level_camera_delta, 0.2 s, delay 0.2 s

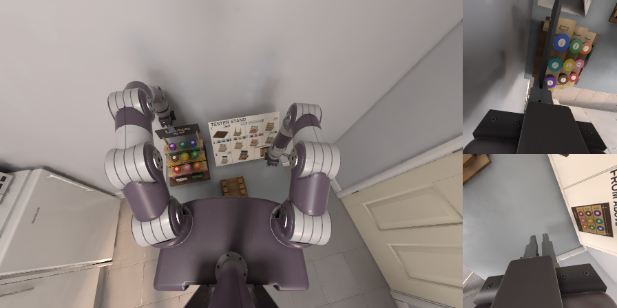R 232 849 415, 0 100 1, 10 -1 99, 13. L -319 657 533, 0 100 0, 21 -1 -98, 4. Base. Head 0 60. Camera 920, 0 87 50, 100 0 0

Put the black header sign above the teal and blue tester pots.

R500500500500500500500 L501503500500500500496 B500500500
